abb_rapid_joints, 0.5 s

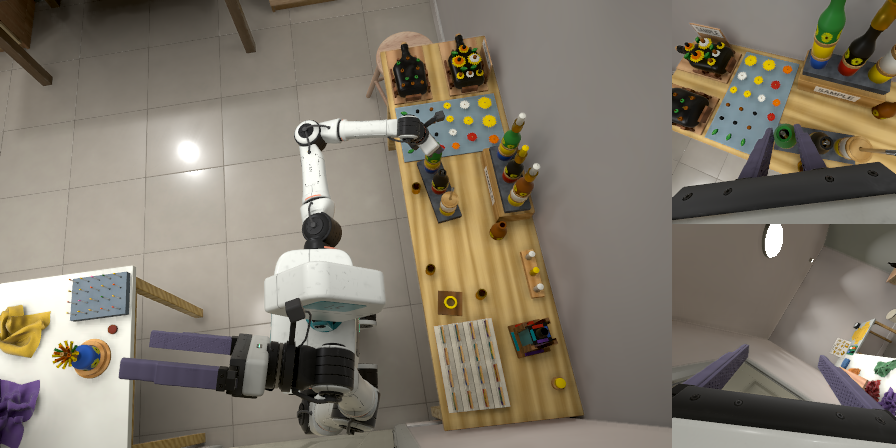R joints 156 -3 -15 31 10 69 -120, -105 -147 1023, -97 8 24, -20 36 -91, 128. L joints 108 101 -95 110 -107 82 40, 401 590 196, 38 25 -89, 54 -84 0, 38. Torso joints 310. Base. Camera 224 -209 1694, -10 33 -94, 99 0 -10
T_ROB_R: MoveAbsJ [156.1,-3.3,-14.6,30.9,9.8,69.1,-120.4], vmax, fine, tool0;
T_ROB_R: g_MoveTo 128.0;
T_ROB_L: MoveAbsJ [108.0,101.5,-95.5,109.5,-106.8,82.1,40.0], vmax, fine, tool0;
T_ROB_L: g_MoveTo 37.9;
Set_torso [310.4];
Set_base [0.0,0.0,0.0];

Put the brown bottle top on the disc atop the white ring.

T_ROB_L: MoveAbsJ [109.7,93.5,-88.3,107.4,-104.5,92.1,44.8], vmax, fine, tool0;
Set_base [-0.1,0.0,0.0];
